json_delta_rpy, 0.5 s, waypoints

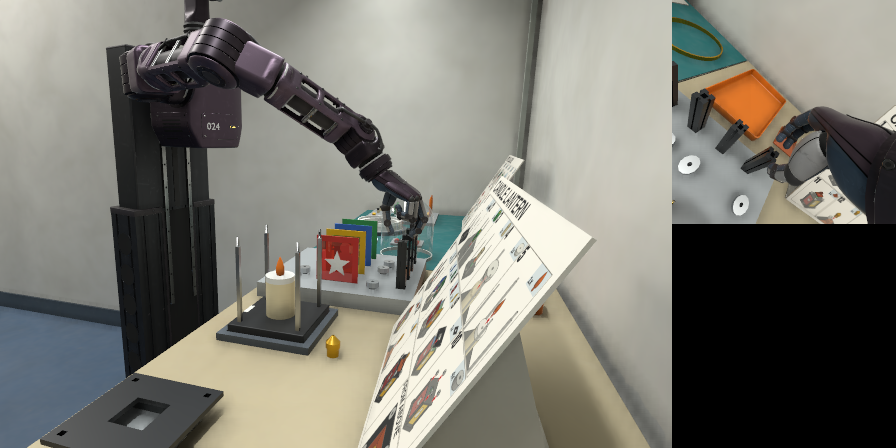R 611 -13 116, -1 1 -100, 95 30 0, 29, tips 12 19 104, 20 60 105, 5 60 106, -9 34 55, -18 33 50. Base. Camera 920 -757 287, -51 83 -20, 85 53 2

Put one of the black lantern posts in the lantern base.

{"arm": {"position": {"x": 1.8, "y": 2.2, "z": -33.5}, "rotation": {"roll": -0.4, "pitch": -0.3, "yaw": -1.4}, "grip": 0.35, "thumb": {"thumb_x": 0.1, "thumb_y": -0.8, "thumb_z": 0.1}, "index": {"index_x": 0.0, "index_y": 0.7, "index_z": 0.1}, "ring": {"ring_x": 0.0, "ring_y": -0.1, "ring_z": 0.0}, "little": {"little_x": 0.2, "little_y": 0.0, "little_z": 0.1}}, "base": {"forward": 0.0, "left": 0.1, "turn_left": 0.0}}
